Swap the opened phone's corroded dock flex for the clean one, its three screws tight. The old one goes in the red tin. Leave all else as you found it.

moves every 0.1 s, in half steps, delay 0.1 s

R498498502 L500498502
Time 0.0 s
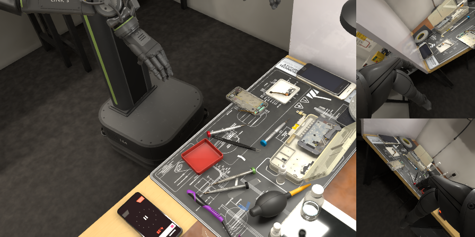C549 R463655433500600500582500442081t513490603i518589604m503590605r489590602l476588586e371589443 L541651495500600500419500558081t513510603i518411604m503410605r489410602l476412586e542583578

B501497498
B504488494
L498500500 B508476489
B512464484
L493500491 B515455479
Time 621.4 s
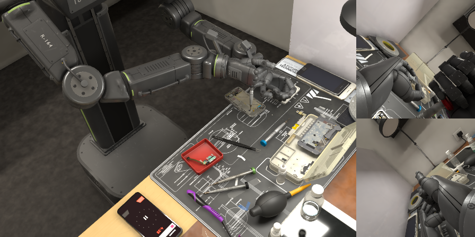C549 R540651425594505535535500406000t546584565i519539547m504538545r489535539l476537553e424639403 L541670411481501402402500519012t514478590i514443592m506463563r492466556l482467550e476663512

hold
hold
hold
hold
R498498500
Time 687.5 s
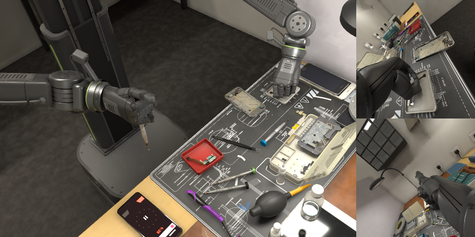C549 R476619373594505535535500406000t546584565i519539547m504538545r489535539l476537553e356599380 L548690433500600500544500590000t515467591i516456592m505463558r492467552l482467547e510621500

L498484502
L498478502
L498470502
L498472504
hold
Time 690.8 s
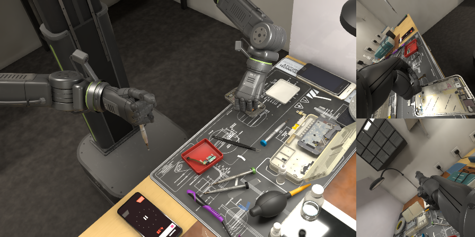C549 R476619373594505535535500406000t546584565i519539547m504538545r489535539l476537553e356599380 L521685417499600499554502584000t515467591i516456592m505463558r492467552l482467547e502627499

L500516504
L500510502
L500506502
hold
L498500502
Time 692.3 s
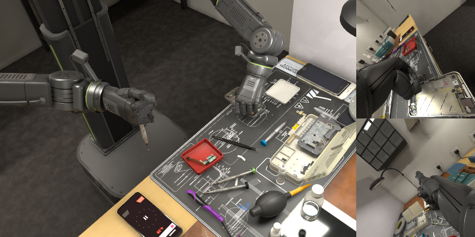C549 R476619373594505535535500406000t546584565i519539547m504538545r489535539l476537553e356599380 L521689417498600496553504584000t515467591i516456592m505463558r492467552l482467547e500628499

hold
hold
L498500502
hold
hold
hold
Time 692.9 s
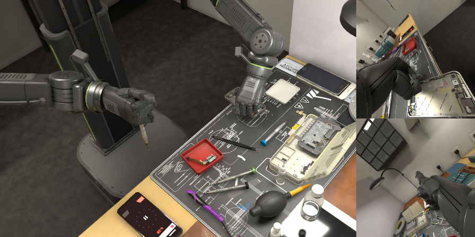C549 R476619373594505535535500406000t546584565i519539547m504538545r489535539l476537553e356599380 L521689417498600496553504584000t515467591i516456592m505463558r492467552l482467547e500628499

hold
L500500502
hold
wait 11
L498500504
hold
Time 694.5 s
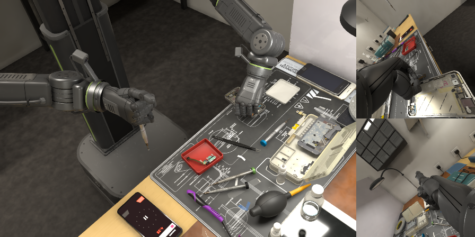C549 R476619373594505535535500406000t546584565i519539547m504538545r489535539l476537553e356599380 L521689417498600496553504584000t515467591i516456592m505463558r492467552l482467547e500628499

hold
hold
hold
hold
hold
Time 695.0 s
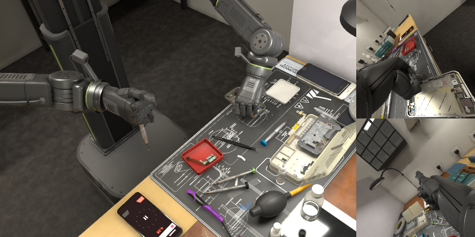C549 R476619373594505535535500406000t546584565i519539547m504538545r489535539l476537553e356599380 L521689418498600496553504584000t514467591i516456592m505463558r492467552l482467547e500628499

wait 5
Lt500499500i500502499
Lt500499500i500501500
Lt500501500i500499500
Lt500502500i500498500
Lt500503500i500497500
Lt500504500i499496500
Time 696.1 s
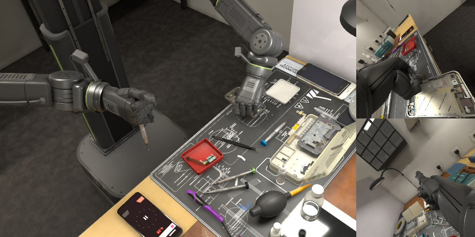C549 R476619373594505535535500406000t546584565i519539547m504538545r489535539l476537553e356599380 L521689418498600496553504584000t514467590i516455592m505463558r492467552l482467547e500628499

Lt500508501i499493500m500500502r500500501l500500501
Lt500508501m500501503r500500502
Lt501508500m500500504r500500503
Lt500504500i500499500m500500502r500500502l500500501
Lt500499500m500500502l500500501
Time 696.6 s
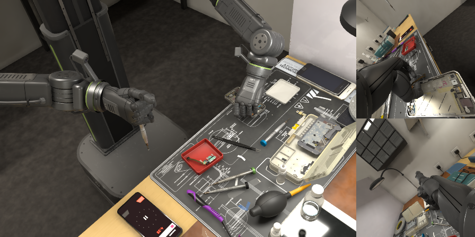C549 R476619373594505535535500406000t546584565i519539547m504538545r489535539l476537553e356599380 L521690418498600496553504584007t514476591i515448592m505464560r492467553l482467547e500628499

Lt500496500m500500501r500500501l500500501
Ll500500501
Ll500500501
Ll500500501
hold
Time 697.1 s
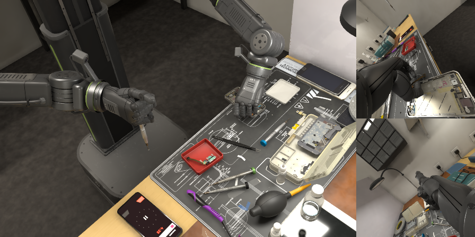C549 R476619373594505535535500406000t546584565i519539547m504538545r489535539l476537553e356599380 L521690418498600496553504584005t515473591i515447592m505464562r492467555l482467549e500628499

hold
L500494502
L500488502
L498478502
L498466502
L498452502
L498444502
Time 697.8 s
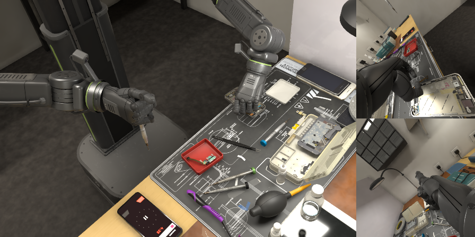C549 R476619373594505535535500406000t546584565i519539547m504538545r489535539l476537553e356599380 L521684417498600496553504584005t515473591i515447592m505464562r492467555l482467549e501628501

L500456502
hold
hold
hold
hold
hold
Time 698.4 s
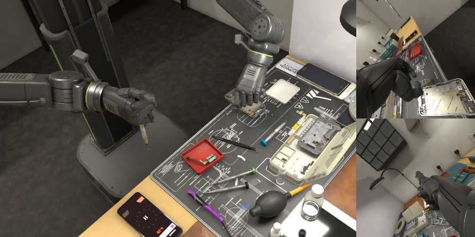C549 R476619373594505535535500406000t546584565i519539547m504538545r489535539l476537553e356599380 L521679417498600496553504584005t515473591i515447592m505464562r492467555l482467549e502628502

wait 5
L498498502498498500500
L502498498498490502500e502500504
L505496491495474509500e505500509
L512492481492454515500e506500515
L517486472487434526500e507500523
L522478465480418537500e508500531
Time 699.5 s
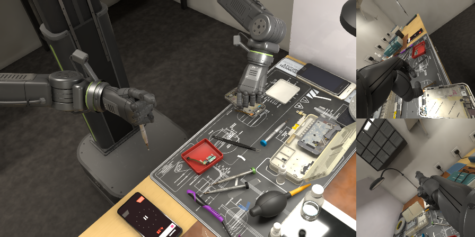C549 R476619373594505535535500406000t546584565i519539547m504538545r489535539l476537553e356599380 L522678416495600493542508590005t515473591i515447592m505464562r492467555l482467549e503628504

L528466463471404550500e507500540
L534454464461396563500e507500545
L541442469450394576500e507498547
L546432479441398585500e508498549
L549422492434406592500e506496550
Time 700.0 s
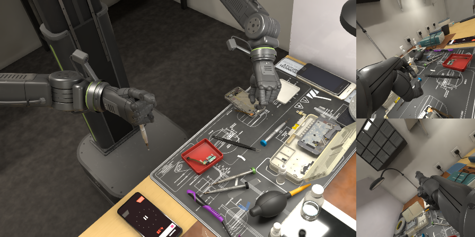C549 R476619373594505535535500406000t546584565i519539547m504538545r489535539l476537553e356599380 L528671407473588462469529590005t515473591i515447592m505464562r492467555l482467550e505627512

L551420508428416593500e505496548
L551420522426428589500e505494544
L546428535429440581500e505494540
L537434538434454570500e504492534
L529450539444466557500e505492526
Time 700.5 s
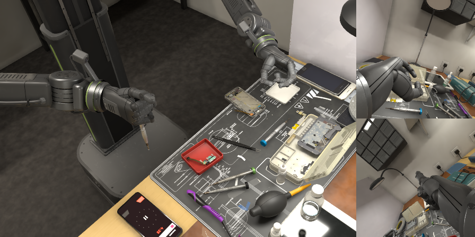C549 R476619373594505535535500406000t546584565i519539547m504538545r489535539l476537553e356599380 L539653406470534411409519538005t515473591i515447592m505464562r492467555l482467549e506627522

L522464532458476539500e504494518
L512478521474486523500
hold
hold
hold
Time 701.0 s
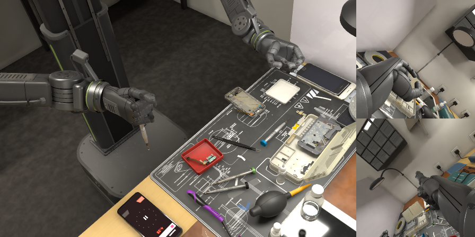C549 R476619373594505535535500406000t546584565i519539547m504538545r489535539l476537553e356599380 L543645412481500402402500519005t515473591i515447592m505464562r492467555l482467550e506626526

hold
R520500516 Lt499505500i499496499
R542502531 L498500500500502500500
R566502547
R579502557 Lt500502500
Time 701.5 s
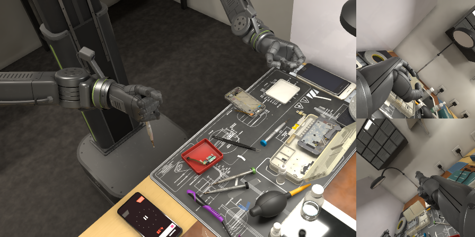C549 R480620376594505535535500406000t546584565i519539547m504538545r489535539l476537553e359601379 L543645412481500402402500519010t514477590i514444591m505464562r492467555l482467550e506626526

R586502563 L498498502
R586504565
R588504564
R588502564
R588504564
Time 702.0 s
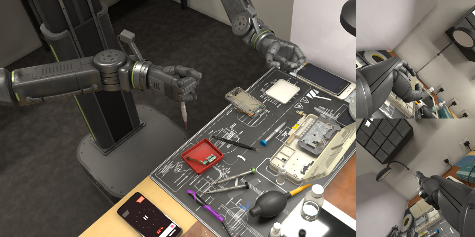C549 R499621389594505535535500406000t546584565i519539547m504538545r489535539l476537553e377608380 L543645412481500402402500519012t514478590i514443591m505464562r492467555l482467550e507625526

R588502562
R588504564e600520527
R588502564e598516533
R586502563e599512539
R586504563e596510543
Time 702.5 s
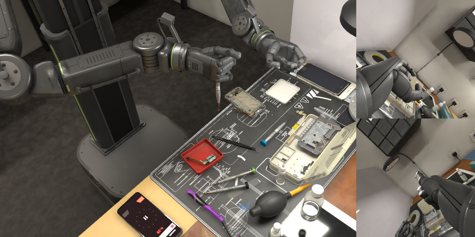C549 R519622402594505535535500406000t546584565i519539547m504538545r489535539l476537553e398614385 L543645412481500402402500519012t514478590i514443591m505464562r492467555l482467550e507625526

R581502559e590508546
R573502554e580506547
R548500537e554502534
Re528500517
hold
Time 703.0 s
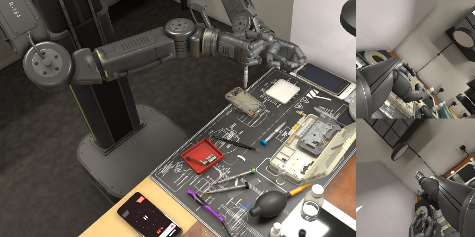C549 R534623413594505535535500406000t546584565i519539547m504538545r489535539l476537553e415616394 L544645412481500402402500519012t514478590i514443591m505464562r492467555l482467550e507625526

hold
hold
R498500500
hold
hold
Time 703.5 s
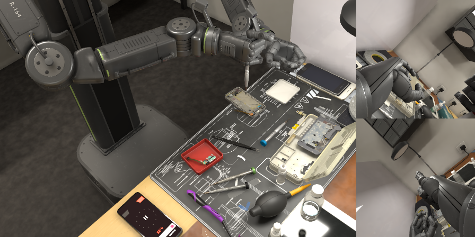C549 R534623413594505535535500406000t546584565i519539547m504538545r489535539l476537553e416616395 L543645412481500402402500519012t514478590i514443591m505464562r492467555l482467550e507625526

R496498500
R494498499 L496498498
hold
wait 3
R498502500 L496500500
R498514500e502514500 L496512500e500516496
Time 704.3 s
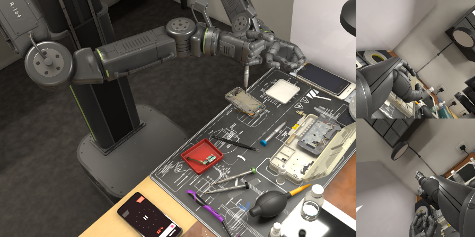C549 R534623413594505535535500406000t546584565i519539547m504538545r489535539l476537553e416616395 L543645412481500402402500519012t514478590i514443591m505464562r492467555l482467550e506626526

R498532500e502532500 L496530500e500534496
R496550500e500548502 L498550500e502548496
R498562500e500558504 L498562500e503552494
R498562500e500558504 L498562500e503554494
R498558500e500556502 L498556500e502554496
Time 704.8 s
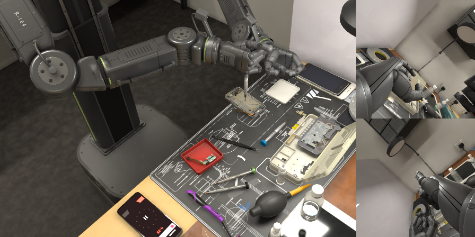C549 R534630413594505534535500406000t546584565i519539547m504538545r489535539l476537553e416623395 L543653412481500402402500519012t514478590i514443591m505464562r492467555l482467550e506632526

R496552500e500554502 L498552500e502554496
R496550500e500552500 L498550500e500552496
R496546500e502550500 L498546500e500552498
R498536500e504544496 L498536500e498552502
R498520500e504530496 Le498536502
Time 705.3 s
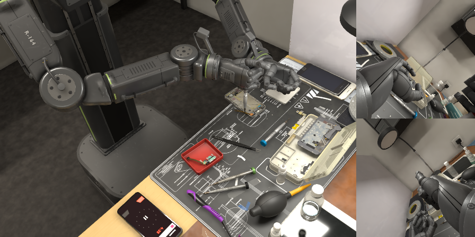C549 R534642413594505535535500406000t546584565i519539547m504538545r489535539l476537553e416634396 L543665412481500402402500519012t514478590i514443591m505464562r492467555l482467549e506644525

Re502514498
L496500500
hold
hold
hold
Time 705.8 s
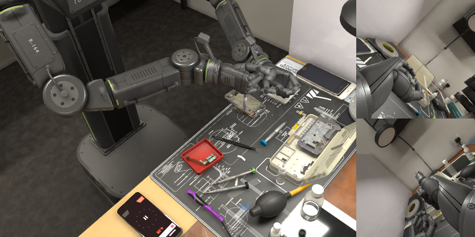C549 R534645413594505535535500406000t546584565i519539547m504538545r489535539l476537553e416638395 L543667412481500402402500519012t514478590i514443591m505464562r492467555l482467549e506648526

R505500511 L491502493
R515500524 L487504489
R529502543 L491506493
R538504554 L498506500
R541506556 L498506500
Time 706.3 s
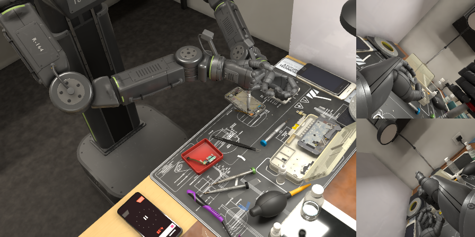C549 R539646419594505535535500406000t546584565i519539547m504538545r489535539l476537553e421639400 L542669410481500402402500519012t514478590i514443591m505464562r492467555l482467550e506649525

R536508548e543500541 L496506498
R524512537e534500532 L498504500
R515512524 L503500506
R508514515 L505498509
R503512510 L503498508
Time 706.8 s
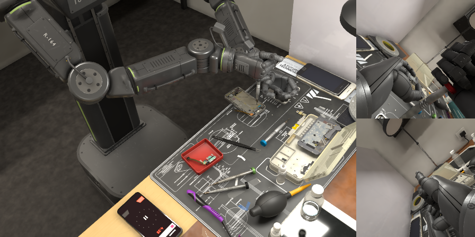C549 R544648426594505535535500406000t546584565i519539547m504538545r489535539l476537553e427639406 L543670411481500402402500519012t514478590i514443591m505464562r492467555l482467550e506649525

R500508504
hold
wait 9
R498500500
R500502500
R500502500
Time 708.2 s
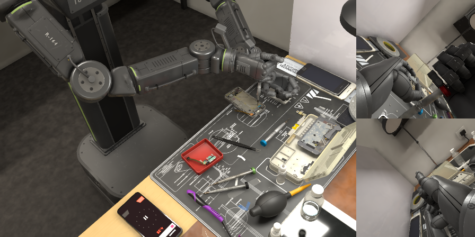C549 R545650427594505535535500406000t546584565i519539547m504538545r489535539l476537553e428640407 L543670412481500402402500519012t514478590i514443591m505464562r492467555l482467550e507648525

R498502500
hold
hold
hold
hold
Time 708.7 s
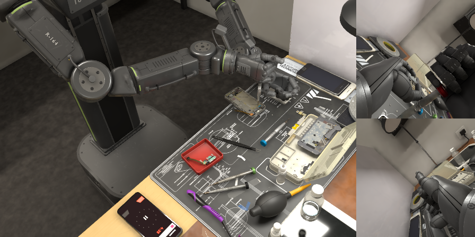C549 R545650427594505535535500406000t546584565i519539547m504538545r489535539l476537553e428640408 L543670412481500402402500519012t514478590i514443591m505464562r492467555l482467550e507648525

hold
R498498500
hold
hold
hold
R498498498
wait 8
R496500502
hold
hold
hold
hold
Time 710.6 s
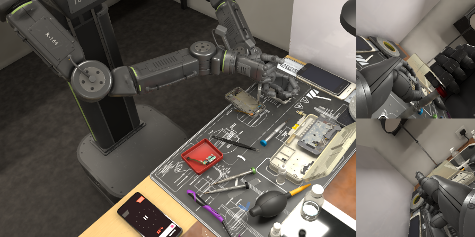C549 R545651427594505535535500406000t546584565i519539547m504538545r489535539l476537553e428640408 L543670412481500402402500519012t514478590i514443591m505464562r492467555l482467549e507648525

hold
hold
hold
hold
hold
R498500498
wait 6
R496498502
R496500502
hold
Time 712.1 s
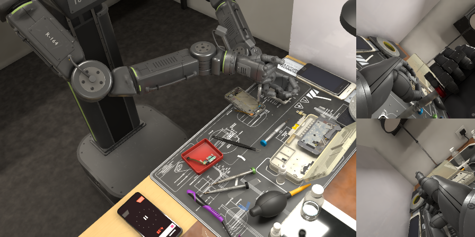C549 R545651427594505535535500406000t546584565i519539547m504538545r489535539l476537553e428640408 L543670412481500402402500519012t514478590i514443591m505464562r492467555l482467550e507648525

hold
hold
hold
hold
R498498500500500498500
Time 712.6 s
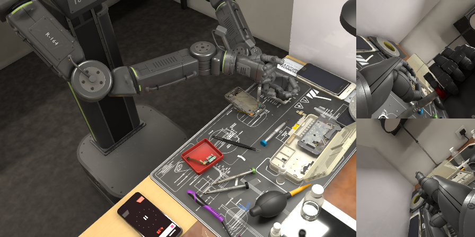C549 R545651427594505535535500406000t546584565i519539547m504538545r489535539l476537553e428640408 L543670412481500402402500519012t514478590i514443591m505464562r492467555l482467550e507648525

hold
hold
hold
hold
R496496498
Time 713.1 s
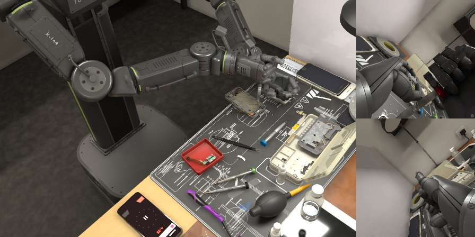C549 R545651427594505535535500406000t546584565i519539547m504538545r489535539l476537553e428640408 L543670412481500402402500519012t514478590i514443591m505464562r492467555l482467549e507648525

hold
R498494498
R498496500
R498498500
hold
hold
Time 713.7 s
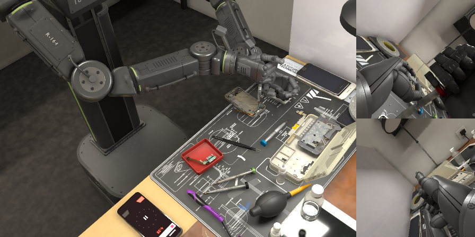C549 R545651427594505535535500406000t546584565i519539547m504538545r489535539l476537553e428640408 L543670412481500402402500519012t514478590i514443591m505464562r492467555l482467550e507648525

hold
hold
hold
hold
hold
R496496500
hold
hold
R496500500
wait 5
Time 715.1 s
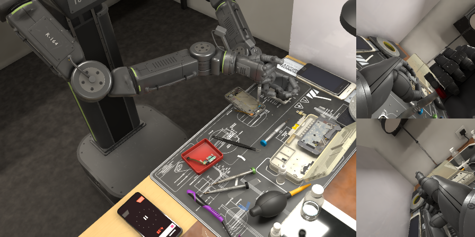C549 R545651427594505535535500406000t546584565i519539547m504538545r489535539l476537553e428640408 L543670412481500402402500519012t514478590i514443591m505464562r492467555l482467550e507648525

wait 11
R498496500
R498494500
hold
hold
hold
hold
hold
R496500500
hold
hold
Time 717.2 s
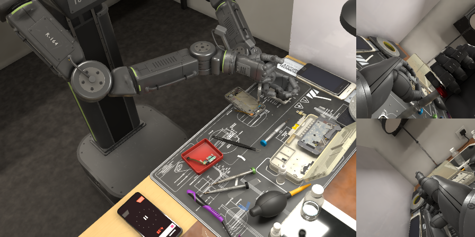C549 R545651427594505535535500406000t546584565i519539547m504538545r489535539l476537553e428640408 L543670412481500402402500519012t514478590i514443591m505464562r492467555l482467550e507648525

hold
hold
hold
hold
hold
R498500500
R498502500
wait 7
R496496498
R496494498
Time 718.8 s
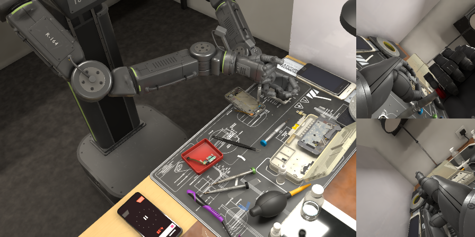C549 R545651427594505535535500406000t546584565i519539547m504538545r489535539l476537553e428640408 L543670412481500402402500519012t514478590i514443591m505464562r492467555l482467550e507648525

hold
R498494500
hold
hold
hold
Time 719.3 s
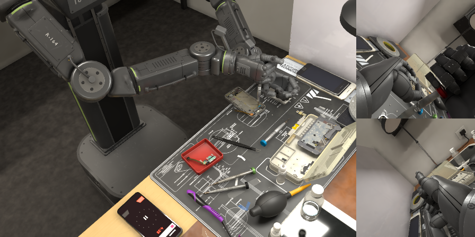C549 R545651427594505535535500406000t546584565i519539547m504538545r489535539l476537553e428640408 L543670412481500402402500519012t514478590i514443591m505464562r492467555l482467550e507648525

R496500500
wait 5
R498498500
hold
hold
R498500500
hold
hold
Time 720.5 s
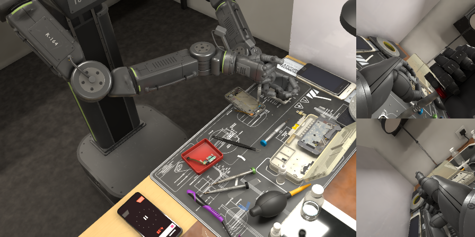C549 R545651427594505535535500406000t546584565i519539547m504538545r489535539l476537553e428640408 L543670412481500402402500519012t514478590i514443591m505464562r492467555l482467550e507648525

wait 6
R498496500
R498494500
hold
R496494500
hold
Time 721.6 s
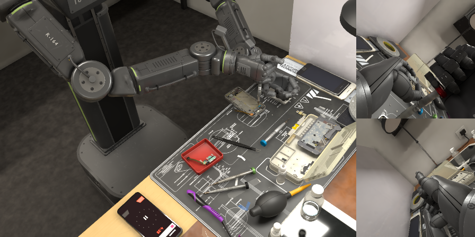C549 R545651427594505535535500406000t546584565i519539547m504538545r489535539l476537553e428640408 L543670412481500402402500519012t514478590i514443591m505464562r492467555l482467549e507648525

R496498500
hold
R498502500
hold
hold
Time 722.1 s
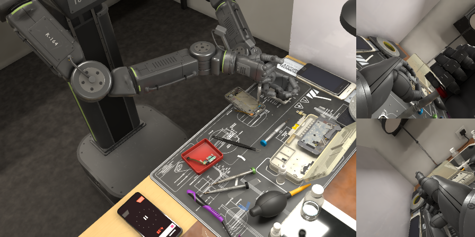C549 R545651427594505535535500406000t546584565i519539547m504538545r489535539l476537553e428641408 L543670412481500402402500519012t514478590i514443591m505464562r492467555l482467550e507648525

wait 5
R496498500
hold
R496500500
hold
hold
hold
hold
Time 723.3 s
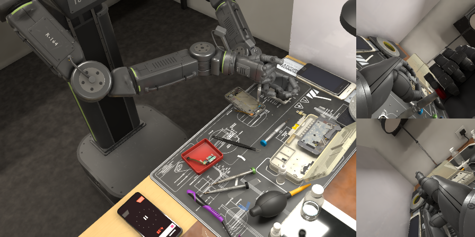C549 R545651427594505535535500406000t546584565i519539547m504538545r489535539l476537553e428641408 L543670412481500402402500519012t514478590i514443591m505464562r492467555l482467550e507648525

hold
hold
R498496500
R498494500
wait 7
L499498512
R496498500 L501498522
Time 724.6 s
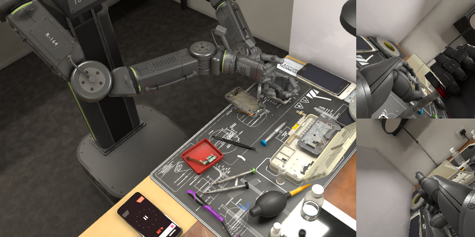C549 R545651427594505535535500406000t546584565i519539547m504538545r489535539l476537553e428641408 L543670412481500402402500519012t514478590i514443591m505464562r492467555l482467550e507648525

L499496530
L495496531
L493496523
L489498511
L490498501
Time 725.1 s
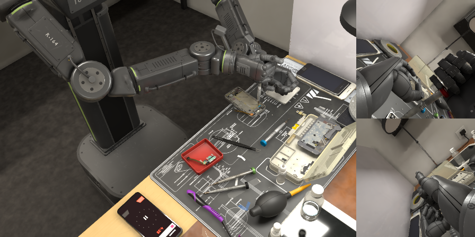C549 R545651427594505535535500406000t546584565i519539547m504538545r489535539l476537553e427641408 L543670417481500402402500519012t514478590i514443591m505464562r492467555l482467549e507647530

L493498493
L495498489
L494498487
L494498487
L497498488
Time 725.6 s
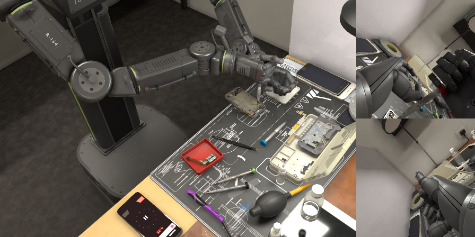C549 R545651427594505535535500406000t546584565i519539547m504538545r489535539l476537553e427641408 L542670416481500402402500519011t514478590i514443591m505464562r492467555l482467550e506648529

L497498488
L497498488
L496498486
L497498488
L501498490
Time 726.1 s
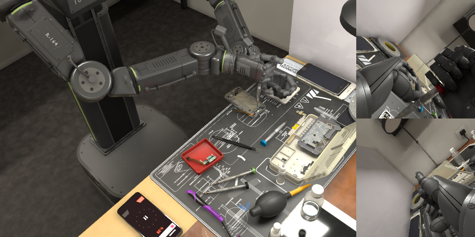C549 R545651427594505535535500406000t546584565i519539547m504538545r489535539l476537553e427641408 L542670413481500402402500519012t514478590i514443591m505464562r492467555l482467550e506648527

L506498495
L508498497
L506498499
hold
hold
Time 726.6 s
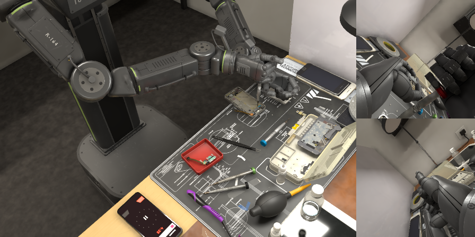C549 R545651427594505535535500406000t546584565i519539547m504538545r489535539l476537553e428641408 L543670412481500402402500519012t514478590i514443591m505464562r492467555l482467550e506648525

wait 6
R498496498
R498494498
hold
hold
R498500500
